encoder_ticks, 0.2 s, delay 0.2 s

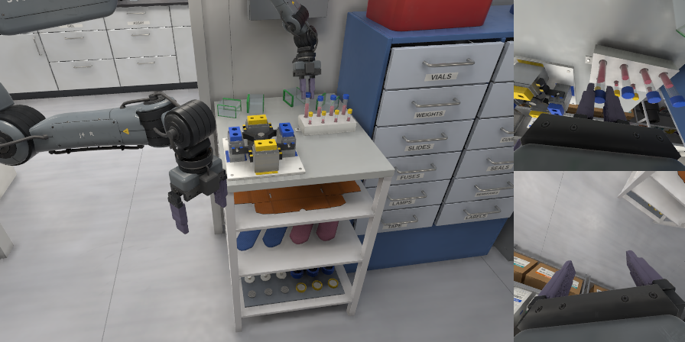R joints 20 -7 -42 82 36 -104 6, 463 14 176, 0 0 -100, 0 100 0, 94. L joints 17 87 -85 59 -2 44 52, 229 725 127, 32 -27 -91, 63 77 -1, 21. Torso joints 653. Base. Camera 915 -310 679, -54 60 -59, 74 67 -1
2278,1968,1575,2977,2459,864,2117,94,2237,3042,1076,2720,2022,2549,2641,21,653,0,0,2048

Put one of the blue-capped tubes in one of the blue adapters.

2279,1969,1574,2980,2460,861,2118,94,2318,3211,1076,2940,1914,2512,2571,0,651,0,0,2048
